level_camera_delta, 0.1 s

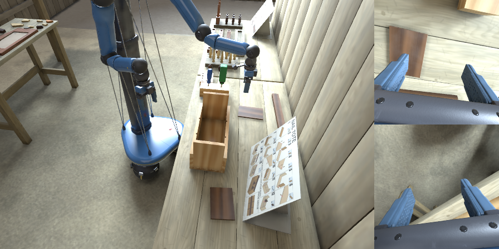R -215 832 1025, 9 99 -9, 64 2 77, 80. L 354 852 1218, 0 100 0, 17 0 99, 92. Base. Camera 993, 0 69 72, 100 1 0

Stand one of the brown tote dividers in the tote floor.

R501502496501500500500 L501502496501500500500 B525486500
